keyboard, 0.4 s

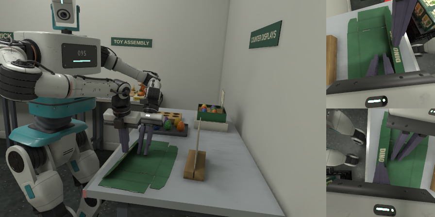R -129 378 841, 5 96 26, 98 0 -21, 0. L -62 402 870, -11 85 -51, -97 1 23, 17. Base. Camera 1200, 1 24 97, 100 -5 0

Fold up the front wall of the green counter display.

R> d8 f16 s1
